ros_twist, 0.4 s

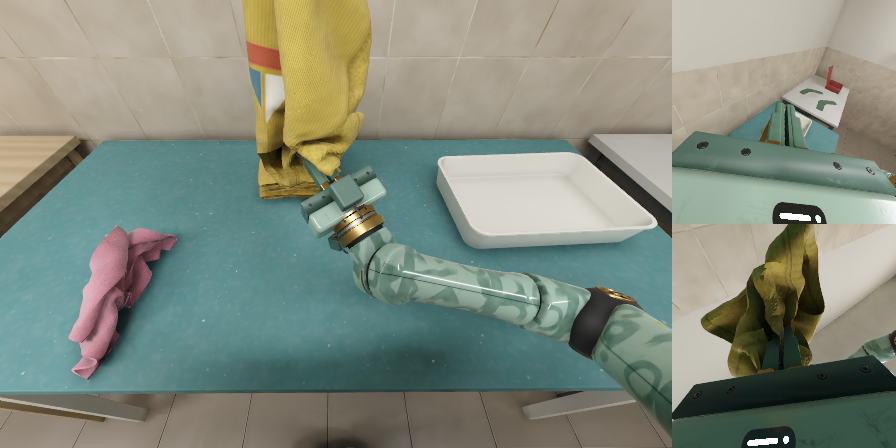R 523 41 274, 73 53 44, -52 84 -16, 3. L 546 60 646, 49 -85 -17, -87 -50 -1, 2. Base. Head 0 49. Camera 187 0 491, 66 0 -75, 0 -100 0

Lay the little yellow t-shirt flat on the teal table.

right_twist: {linear: {x: 0.006, y: 0.038, z: 0.082}, angular: {x: -0.43, y: -0.51, z: 0.09}}
right_gripper: {position: 0.000}
left_twist: {linear: {x: -0.063, y: 0.130, z: -0.089}, angular: {x: 0.04, y: 0.02, z: -0.05}}
left_gripper: {position: 0.003}
cmd_vel: {linear: {x: 0.000, y: 0.000}, angular: {z: 0.000}}
head: {pan: 0.00, tilt: 0.00}
